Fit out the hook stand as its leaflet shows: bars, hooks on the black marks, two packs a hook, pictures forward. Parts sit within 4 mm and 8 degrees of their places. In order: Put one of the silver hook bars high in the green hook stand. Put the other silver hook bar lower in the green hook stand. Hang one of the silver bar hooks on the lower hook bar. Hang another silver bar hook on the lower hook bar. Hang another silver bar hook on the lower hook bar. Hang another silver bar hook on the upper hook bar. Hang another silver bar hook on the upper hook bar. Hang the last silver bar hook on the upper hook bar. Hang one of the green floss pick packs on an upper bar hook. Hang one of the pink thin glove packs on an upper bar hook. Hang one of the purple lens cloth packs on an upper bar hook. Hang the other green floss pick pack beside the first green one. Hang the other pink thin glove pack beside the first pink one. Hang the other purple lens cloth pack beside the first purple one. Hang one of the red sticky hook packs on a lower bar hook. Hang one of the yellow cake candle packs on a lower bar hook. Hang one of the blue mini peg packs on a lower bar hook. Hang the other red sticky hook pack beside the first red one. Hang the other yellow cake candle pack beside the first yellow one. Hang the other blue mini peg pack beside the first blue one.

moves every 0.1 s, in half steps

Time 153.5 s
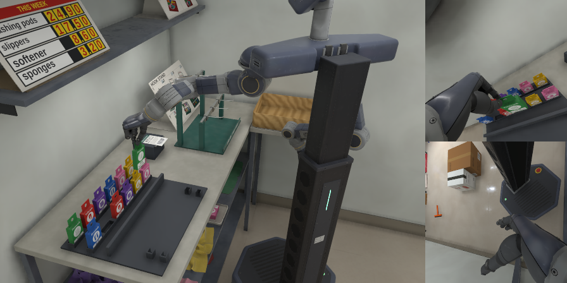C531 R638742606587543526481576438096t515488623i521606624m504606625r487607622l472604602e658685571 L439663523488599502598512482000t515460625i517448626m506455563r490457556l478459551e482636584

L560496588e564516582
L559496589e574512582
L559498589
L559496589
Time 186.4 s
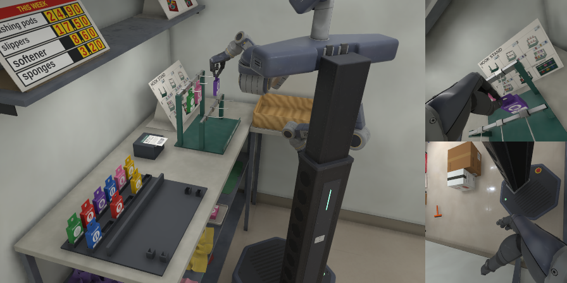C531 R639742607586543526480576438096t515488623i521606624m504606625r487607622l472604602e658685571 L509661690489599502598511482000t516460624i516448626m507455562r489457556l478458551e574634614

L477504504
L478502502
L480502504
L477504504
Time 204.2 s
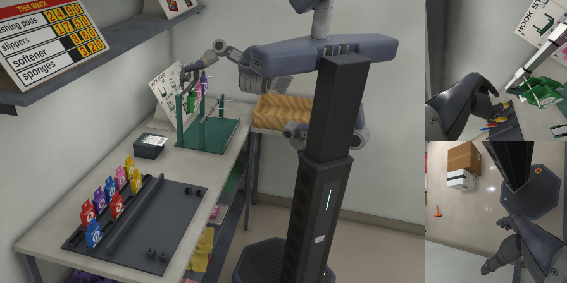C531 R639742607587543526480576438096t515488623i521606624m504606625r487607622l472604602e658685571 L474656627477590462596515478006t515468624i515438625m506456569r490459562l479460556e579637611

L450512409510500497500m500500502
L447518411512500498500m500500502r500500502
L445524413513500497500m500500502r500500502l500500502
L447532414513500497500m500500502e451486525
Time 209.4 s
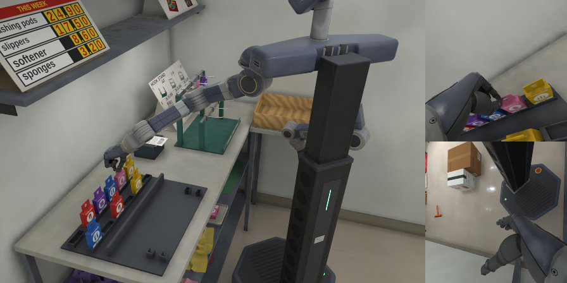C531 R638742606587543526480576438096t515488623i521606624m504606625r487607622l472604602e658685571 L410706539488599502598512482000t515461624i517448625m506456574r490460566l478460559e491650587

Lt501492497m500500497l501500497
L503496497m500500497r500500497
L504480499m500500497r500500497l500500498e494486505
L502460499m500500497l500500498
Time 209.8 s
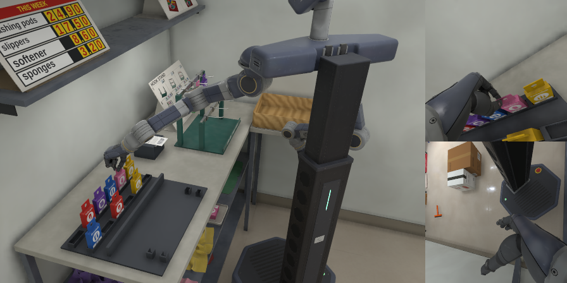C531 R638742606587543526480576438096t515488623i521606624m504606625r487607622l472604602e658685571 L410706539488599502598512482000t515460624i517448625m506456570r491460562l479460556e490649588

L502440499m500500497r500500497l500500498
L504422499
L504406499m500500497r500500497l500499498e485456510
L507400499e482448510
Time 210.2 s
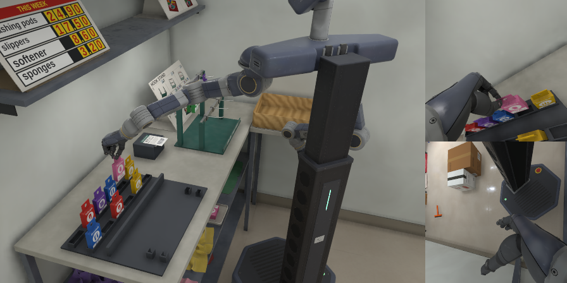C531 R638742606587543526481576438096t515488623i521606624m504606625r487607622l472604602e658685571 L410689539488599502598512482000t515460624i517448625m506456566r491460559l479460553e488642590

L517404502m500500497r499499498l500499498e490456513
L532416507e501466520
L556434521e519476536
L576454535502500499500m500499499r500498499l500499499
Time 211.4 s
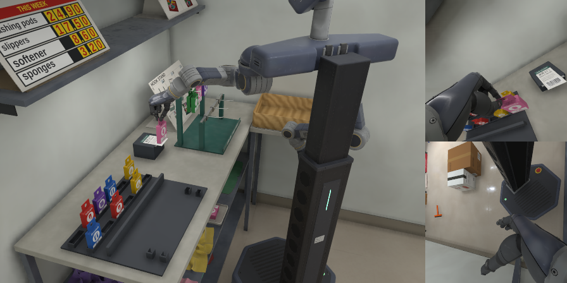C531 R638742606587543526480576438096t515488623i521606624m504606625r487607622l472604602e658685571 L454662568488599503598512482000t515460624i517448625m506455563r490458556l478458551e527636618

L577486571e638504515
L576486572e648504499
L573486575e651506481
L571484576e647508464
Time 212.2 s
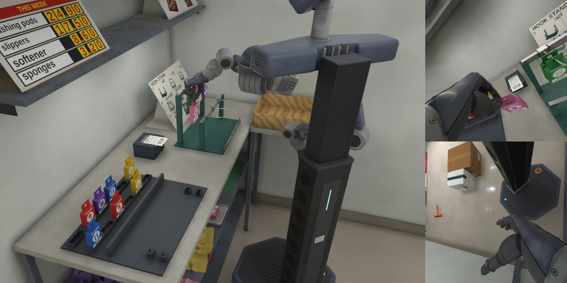C531 R639742606587543526480576438096t515488623i521606624m504606625r487607622l472604602e658685571 L486656603488599502598512482000t515460624i517448625m506455563r490458556l478458551e586639605

L556488586t502492498i501508498r500499499
L553490589
L548490592
L544492593e514494488
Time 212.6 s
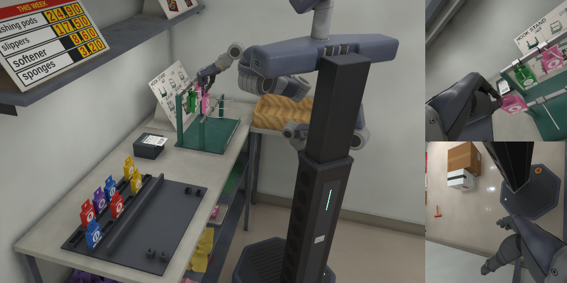C531 R639742606587543526480576438096t515488623i521606624m504606625r487607622l472604602e658685571 L498653623488599502598512482000t516460624i517448626m506455563r490457556l478458551e595642596

L538496596e506490501
L532498598e495490512
L521504600500500500500e482492523
L512510599e476490528
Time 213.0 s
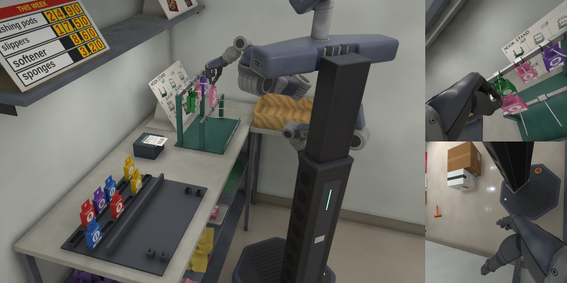C531 R639742607586543526480576438096t515488623i521606624m504606625r487607622l472604602e658685571 L505653643488599502598512482000t516460624i517448626m506455563r490457555l478458551e594640599

L499518589e469494531
L489524574e467496530
L484528550
L485526526
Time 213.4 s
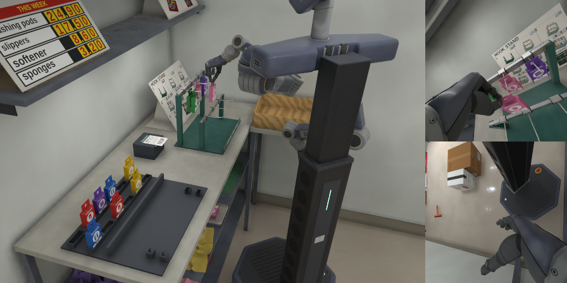C531 R639742607586543526480576438096t515488623i521606624m504606625r487607622l472604602e658685571 L504658663488599501598512482000t516460624i517448626m506455563r490457555l478458551e587639605

L491516508
hold
hold
hold
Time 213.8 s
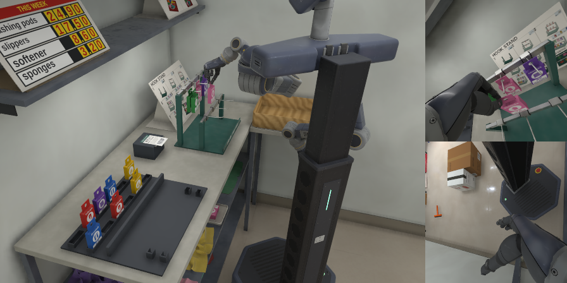C531 R639742606586543526480576438096t515488623i521606624m504606625r487607622l472604602e658685571 L503661664488599502598512482000t516460624i517448626m506455563r490457555l478458551e586640605

hold
L499500498
L493500498503498500500
L484500500507496502500
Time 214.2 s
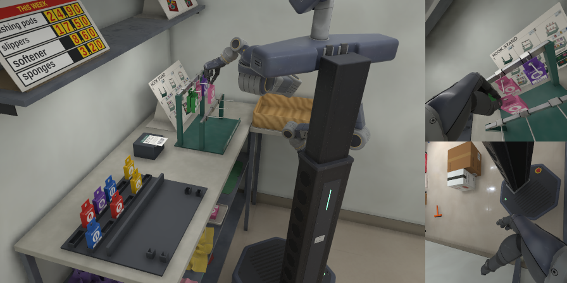C531 R639742607587543526480576438096t515488623i521606624m504606625r487607622l472604602e658685571 L502661664488599502598512483000t516460624i517448626m506455563r490457555l478458551e586640605

L478500502507496502500
L480500504
L481502503
L480506504
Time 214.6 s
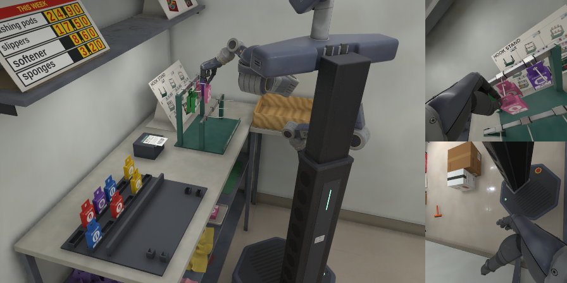C531 R639742607586543526480576438096t515488623i521606624m504606625r487607622l472604602e658685571 L498661666487599505598513485000t516460624i517448626m506455563r490457555l478458551e583640607

L475506505
L468504506
L471502506502502499500
L480504504500504497500
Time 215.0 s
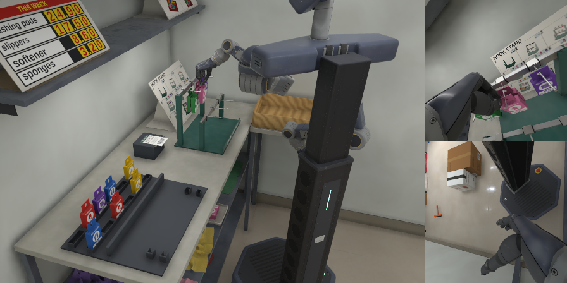C531 R639742607586543526480576438096t515488623i521606624m504606625r487607622l472604602e658685571 L492663667488599505598513484000t516460624i517448626m506455563r490457555l478458551e579640610

L490504501500504497500
hold
L499498496
hold
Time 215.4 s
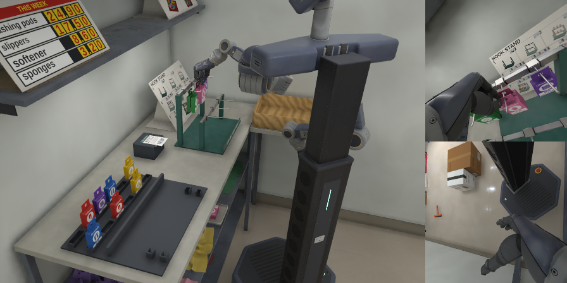C531 R639742606586543526480576438096t515488623i521606624m504606625r487607622l472604602e658685571 L490663668489599505598512482000t516460624i517448626m506455563r490457555l478458551e578639610

hold
hold
hold
L499500496
L499500496499500498500
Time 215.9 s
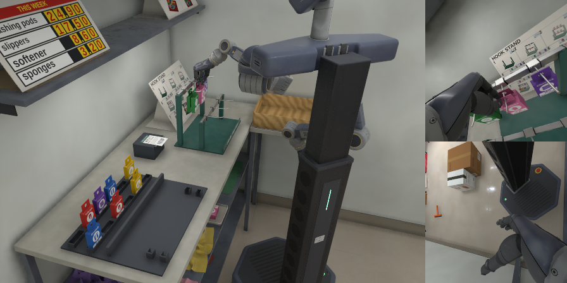C531 R639742607587543526480576438096t515488623i521606624m504606625r487607622l472604602e658685571 L490663668489599505598512483000t516460624i517448626m506455563r490457555l478458551e578639610

hold
hold
Lt501496499i500504499
L502498499t499500500i500501500
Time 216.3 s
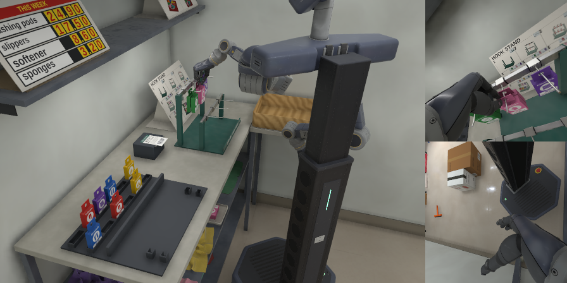C531 R639742607587543526480576438096t515488623i521606624m504606625r487607622l472604602e658685571 L490663668490599505598511482000t516461624i517448626m506455563r490457555l478458551e578639611

L502490499t500502500i500499500e503490503
L500482497t500503500i500497500e504484505
L500478497t501503500i500496500
L500474497i500495500
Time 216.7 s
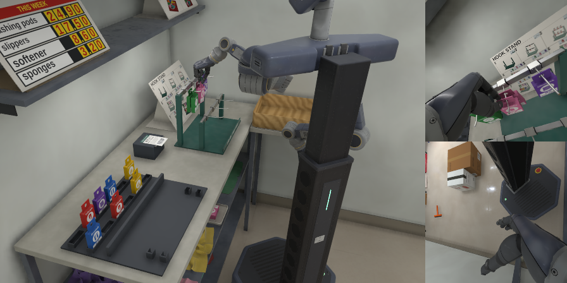C531 R639742607586543526480576438096t515488623i521606624m504606625r487607622l472604602e658685571 L490660668490599505598511483000t515465625i517449626m506455563r490457555l478458551e578637611

L496474493i499494500
L493474485t500499500i499493500m500501503r500502502l500501502
L482474469i499494500m500501506r500501503l500501503
L471476449t499499500i499496499r500502507l501502506
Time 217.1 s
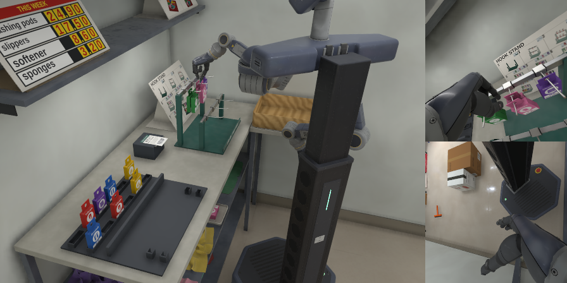C531 R639742607587543526480576438096t515488623i521606624m504606625r487607622l472604602e658685571 L488655664490599505598511482000t516465625i517444626m507456566r490459557l478459552e578634612

L460478430t499504500i499493500m500500504l500501504e498490504
L451480416m500500502l500500503e494486508
L449484410i499496500m500500502r500500502l500500502e488488510
L447490409m500500502r500500502e479492512
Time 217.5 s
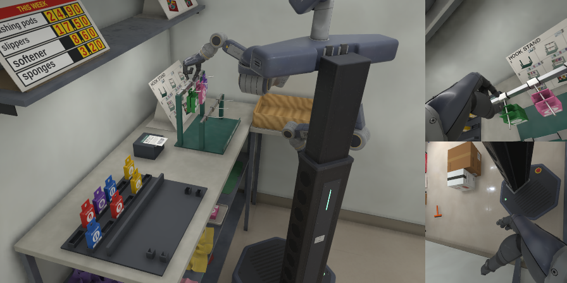C531 R639742606587543526480576438096t515488623i521606624m504606625r487607622l472604602e658685571 L478651647490599505598511482006t515468625i516438626m507456570r490460563l478460557e576632614

L447496409m500500502r500500502e473490515
L447502409m500500502r500500502l500500501e467490517
L447508409498500501500m500500502e460494518
L447512409m500500502e453494518
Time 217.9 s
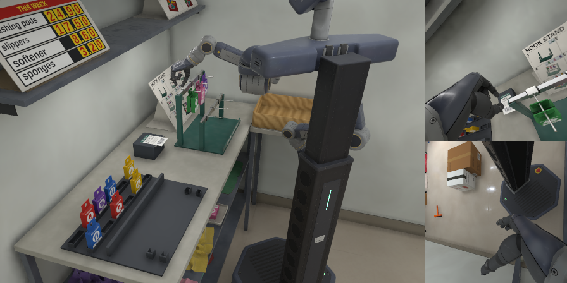C531 R638742607587543526480576438096t515488623i521606624m504606625r487607622l472604602e658685571 L466651627490599505598511482006t515468625i515438625m507456572r490460565l478460558e569630618

L449518410l501501501e447494518
L450522412
L451524410
L451528410498500501500
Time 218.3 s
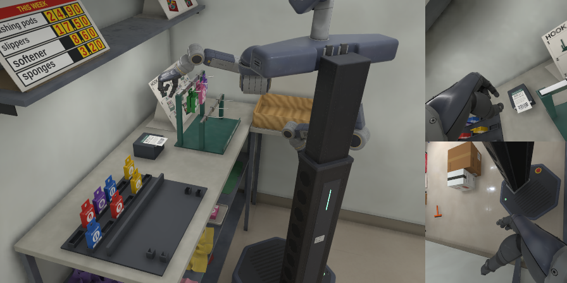C531 R638742606587543526480576438096t515488623i521606624m504606625r487607622l472604602e658685571 L454656608490599505598511482006t515468625i515438625m507456574r490460566l479461559e555629621

L453532412
L453532412e413508499
L454534413e410510492
L454534413e410514486
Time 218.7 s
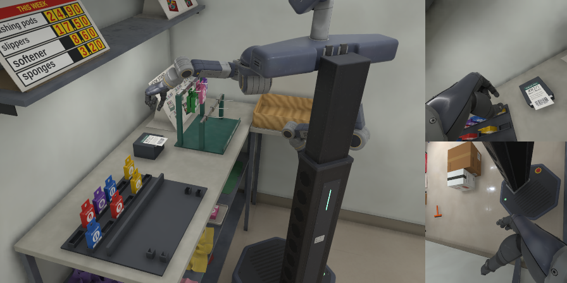C531 R638742606587543526480576438096t515488623i521606624m504606625r487607622l472604602e658685571 L443663588489599504598511482006t515468625i515438625m507456574r490460566l479461559e535631621

L455536412498500501500
L457536414
L457536414
L457538414e417518457
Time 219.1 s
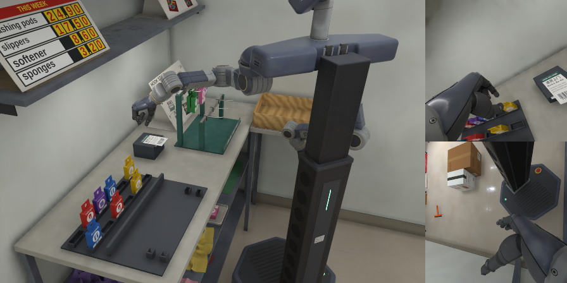C531 R638742606587543526480576438096t515488623i521606624m504606625r487607622l472604602e658685571 L433672569489599504598511482006t515468625i515438625m507456574r490460566l479461559e515636614

L457538414e421514452
L458536412e424514446
L458536412e430516441
L457536414498498501500e436516436
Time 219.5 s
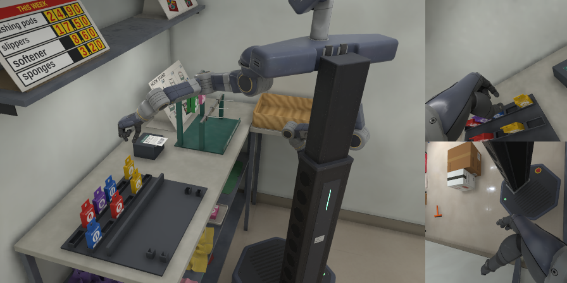C531 R638742606587543526480576438096t515488623i521606624m504606625r487607622l472604602e658685571 L423680550489599504598511482006t515468625i515438625m507456574r490460566l479461559e497639601

L458534412e441516429
L458534412498500501500e446514425
L460534414e449506423
L460532414
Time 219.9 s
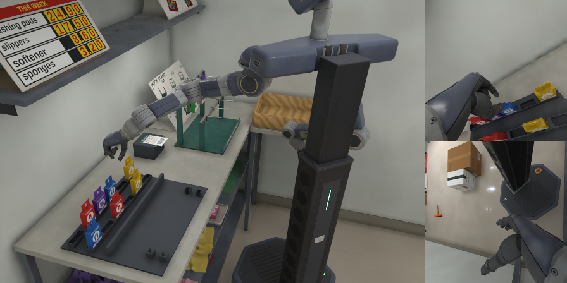C531 R638742606587543526480576438096t515488623i521606624m504606625r487607622l472604602e658685571 L413689530489599503598511482006t515468625i515438625m507456574r490460566l479461559e484642585

L458530412
L458530412
L463528419
L467524429e479494421
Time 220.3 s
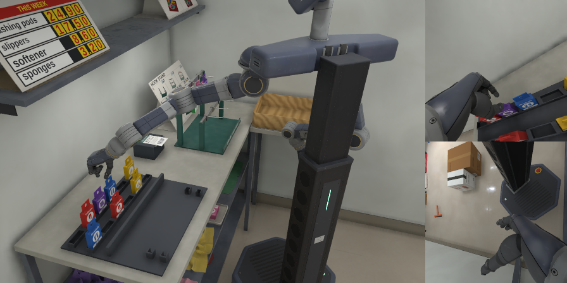C531 R638742606587543526480576438096t515488623i521606624m504606625r487607622l472604602e658685571 L403696511489599503598511482006t515468625i515438625m507456574r490460566l479461559e476643564

L474518446
L483510464
L493504482
hold
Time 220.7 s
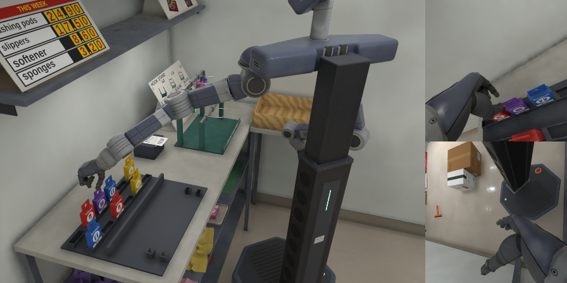C531 R638742606587543526480576438096t515488623i521606624m504606625r487607622l472604602e658685571 L399700503489599503598511482006t515468625i515438625m507456574r490460566l479461559e474642554

L503498500
hold
hold
hold
L503498500
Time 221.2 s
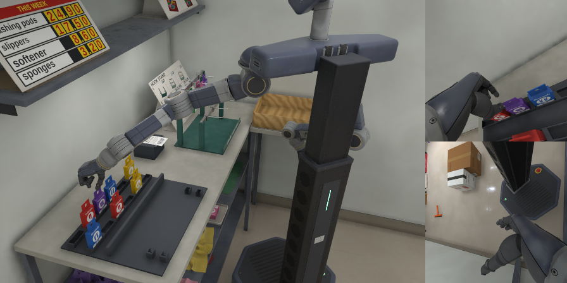C531 R638742606587543526480576438096t515488623i521606624m504606625r487607622l472604602e658685571 L399700503489599503598512482006t515468625i515438625m507456574r490460566l479461559e474642554

L504496502
hold
hold
hold
L502512499
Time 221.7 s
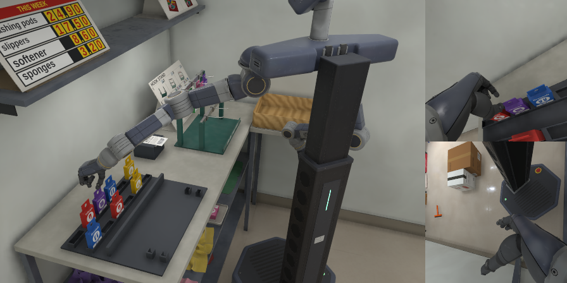C531 R638742606587543526480576438096t515488623i521606624m504606625r487607622l472604602e658685571 L399699503489599503598512482006t515468625i515438625m507456574r490460566l479461559e474642555

L502526499
L503530497
L503526500
L503514500
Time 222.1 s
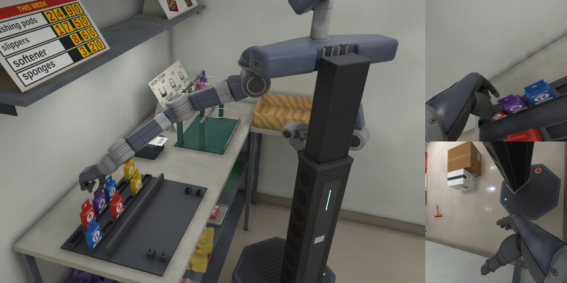C531 R638742606587543526480576438096t515488623i521606624m504606625r487607622l472604602e658685571 L399706503489599503598512482006t515468625i515438625m507456574r490460566l479461559e475645553

L503502500
hold
Lt500495500i500504500
Lt500494500i501505500
Lt500494500i501505500
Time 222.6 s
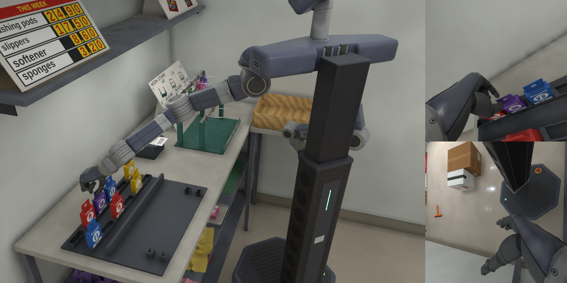C531 R638742606587543526480576438096t515488623i521606624m504606625r487607622l472604602e658685571 L399706503489599503598512482002t515465625i516441626m507456574r490460566l479461559e476645553

Lt500494500i501506500
Lt500495500i500505500
Lt500495500i500506500
Lt500496499i500504499
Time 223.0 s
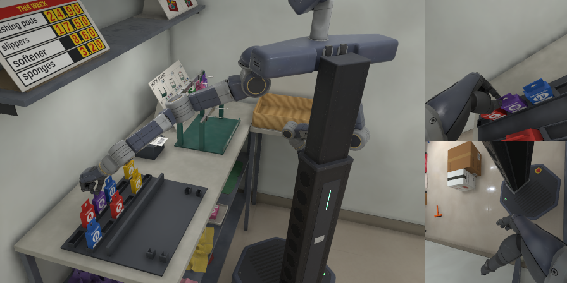C531 R638742606587543526480576438096t515488623i521606624m504606625r487607622l472604602e658685571 L399706503489599503598512482000t515460625i516445626m507456574r490460566l479461559e476645553

Lt501492497i502508497m500500498r500500498l500499498
Lt501490496i502509496m500500497r500500497l501500497
Lt501489496m500500497
Lt501490497i501509497m500500497r500500497l501500498
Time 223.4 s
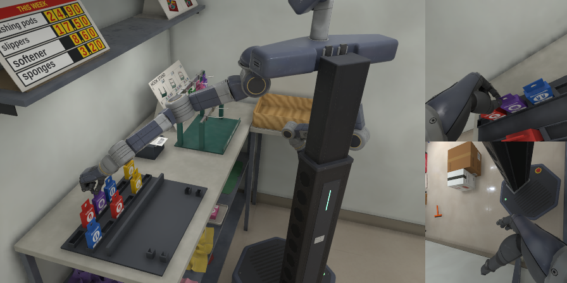C531 R638742606587543526480576438096t515488623i521606624m504606625r487607622l472604602e658685571 L399706503489599503598512482000t515458624i517446625m507456571r490460563l479461557e476645553

L503496500m500500497r500500497l500500498
L503480500i501510497m500500497l500500498
L502460499m500500497r500500497l500500498
L502438499e489470509
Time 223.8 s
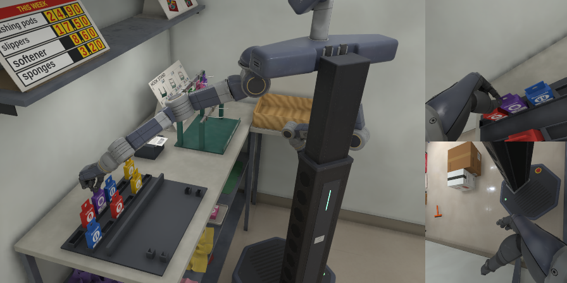C531 R638742606587543526480576438096t515488623i521606624m504606625r487607622l472604602e658685571 L399702503488599503598512482000t515459625i516446626m507456567r491460560l479461554e475644554

L504420499m500500497r499499497l500499498e486462512
L503404500e486458512
L503396500e486456509
L508398504m500499498r500499499l500499499e489456512
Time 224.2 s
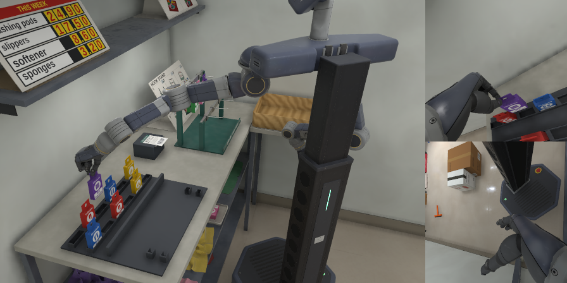C531 R638742606587543526480576438096t515488623i521606624m504606625r487607622l472604602e658685571 L399682503488599502598512482000t515459625i516446626m507456565r490459558l479460552e472634557

L519412510
L535436526
L553460542r500499499l500499499
L567478556e520504574
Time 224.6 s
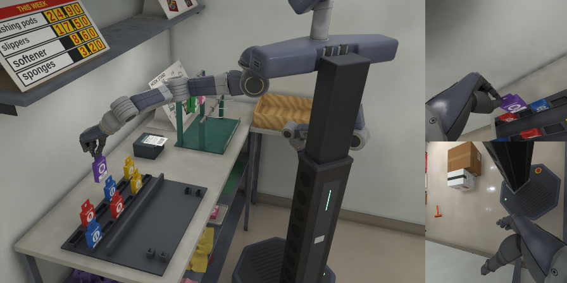C531 R638742606587543526480576438096t515488623i521606624m504606625r487607622l472604602e658685571 L406668509488599502598512482000t515459625i516446626m507455563r490458557l478459552e473630566

L579492567e528510581
L583500571e537516581
L581502573e544518581
L580500574e550516578
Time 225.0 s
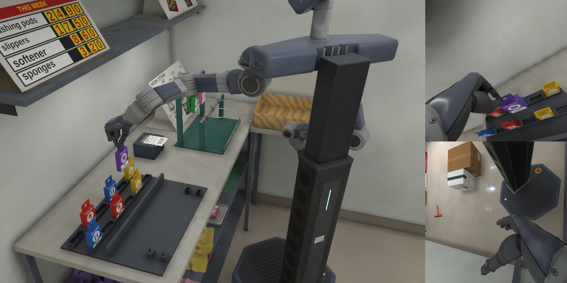C531 R638742606587543526480576438096t515488623i521606624m504606625r487607622l472604602e658685571 L423667525488599502598512482000t515459625i516446626m507455563r490458556l478458551e481633584

L580498574e558516579
L578498575e564514574
L577498577e573512572
L575496578e583510571
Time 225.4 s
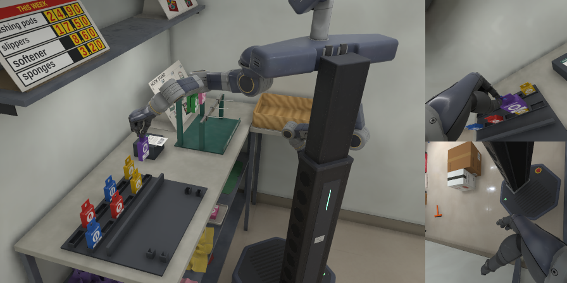C531 R638742606587543526481576438096t515488623i521606624m504606625r487607622l472604602e658685571 L440666542488599502598512482000t515459625i516446626m507455563r490458556l478458551e495636601

L574492579e595508570
L575492581e608508564
L572492580e620504556
L571490582
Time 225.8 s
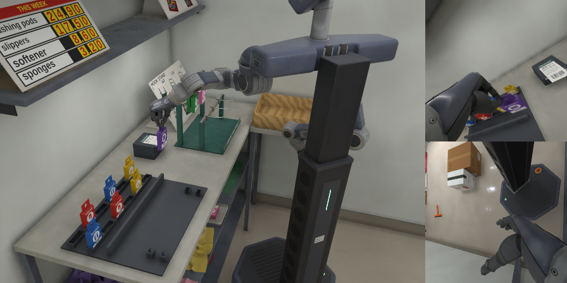C531 R638742606587543526480576438096t515488623i521606624m504606625r487607622l472604602e658685571 L456664560488599502598512482000t515459625i516446626m507455563r490458556l478458551e519638615

L569488583
L566488583
L565488584e665498495
L562486587e665496477
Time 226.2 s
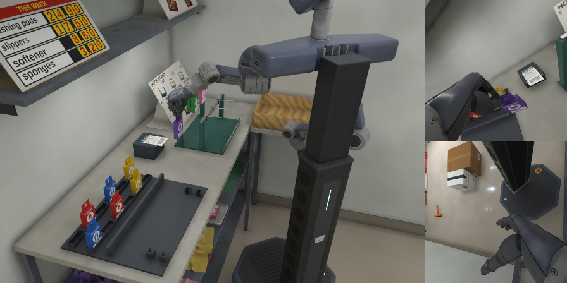C531 R638742606587543526480576438096t515488623i521606624m504606625r487607622l472604602e658685571 L471662579489599502598512482000t515459625i516446626m507455563r490458556l478458551e554639619

L560486588e652498457
L560486588
L557484590
L554484590
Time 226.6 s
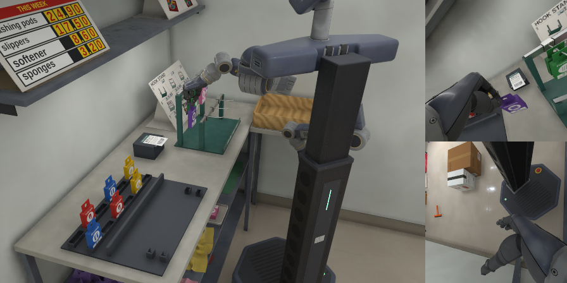C531 R639742606587543526480576438096t515488623i521606624m504606625r487607622l472604602e658685571 L484659599489599502598512482000t515459625i516446626m507455563r490458556l478458551e584639607

L553486591
L551486593
L548486592e533496470
L547486594e522492482
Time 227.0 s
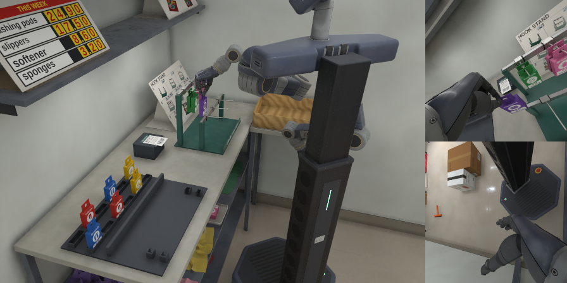C531 R639742606587543526480576438096t515488623i521606624m504606625r487607622l472604602e658685571 L496656620488599502598512482000t515459625i516446626m507455563r490458556l478458551e595640597

L545486595e510492494
L543488595e503488503
L538488596
L535488598
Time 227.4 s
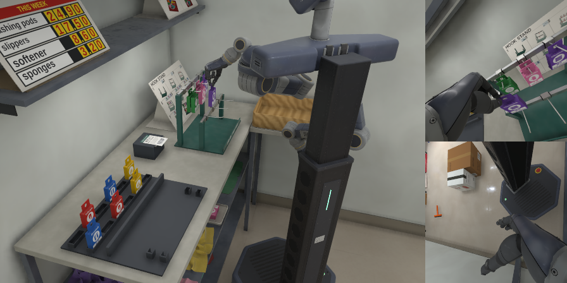C531 R639742607586543526480576438096t515488623i521606624m504606625r487607622l472604602e658685571 L504653639489599502598511482000t515459625i516446626m507455563r490458556l478458551e596637597

L532490601
L526494600
L524498600e471476534
L518502602e464470541
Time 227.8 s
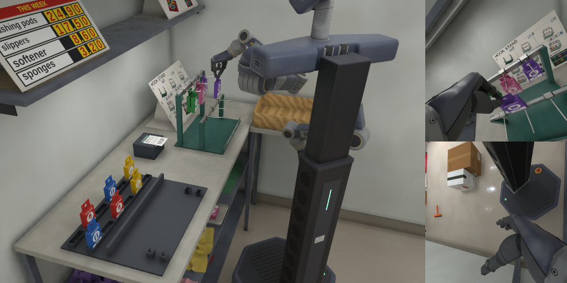C531 R639742607586543526480576438096t515488623i521606624m504606625r487607622l472604602e658685571 L512652665489599502598511482000t515459625i516446626m507455563r490458556l478458551e591634604

L509510602e453474544
L499522592
L490530576
L484536547
